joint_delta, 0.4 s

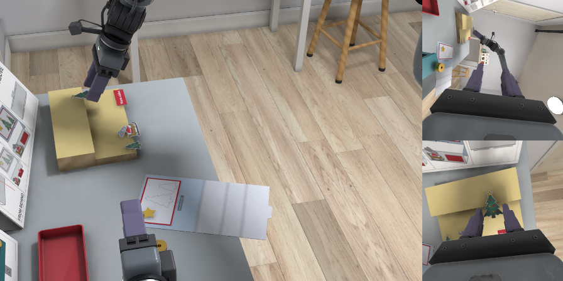R joints 50 65 -73 52 -39 7 -106, 539 -649 80, 45 0 -89, 2 -100 1, 44. L joints 57 29 -93 78 2 41 -32, 512 -80 241, -1 -100 0, 0 0 100, 41. Torso joints 699. Camera 550 529 911, -19 -74 -65, -97 23 2

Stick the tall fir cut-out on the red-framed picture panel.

R449592491797544331694497 L500500500501500499500500
